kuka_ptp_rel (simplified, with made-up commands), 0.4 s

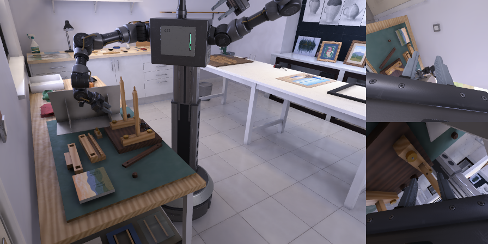R joints 85 38 -129 73 -71 50 3, 397 -351 173, -63 37 -68, -75 -51 42, 40. L joints 150 60 -118 108 -41 25 0, 551 281 718, 60 -62 -50, 1 -63 78, 34. Torso joints 920. Base. Camera 1577 409 736, -87 -22 -43, -25 97 1

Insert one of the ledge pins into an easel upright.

R: PTP_REL {A1 0.86, A2 -4.91, A3 0.71, A4 -2.64, A5 -6.16, A6 -13.09, A7 23.27}
L: PTP_REL {A1 -0.01, A2 0.01, A3 -0.01, A4 -0.05, A5 0.00, A6 0.03, A7 -0.04}
